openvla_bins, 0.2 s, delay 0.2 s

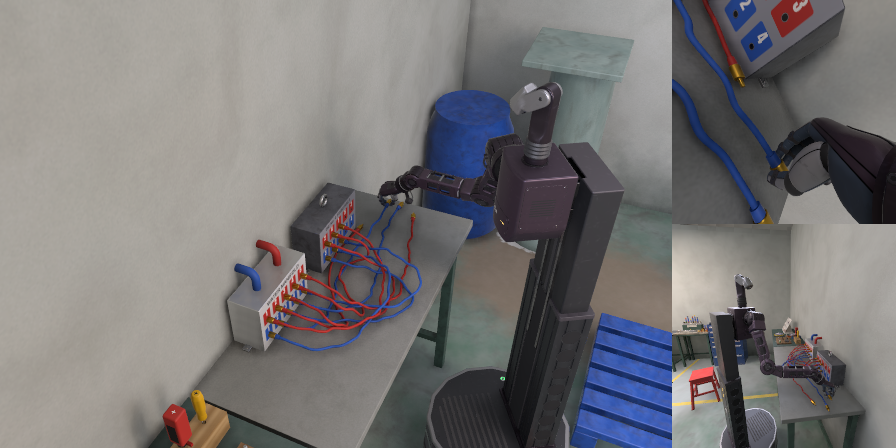R 196 -80 2448, 5 54 84, -96 -19 19, 13, tips 14 26 105, 20 51 105, 5 51 105, -8 34 49, -18 34 44. Base. Camera 1508, -3 -78 -62

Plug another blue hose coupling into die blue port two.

127 130 120 127 106 111 1 128 128 128 128 128 128 128 128 128 128 128 128 128 128 128 128 128 128
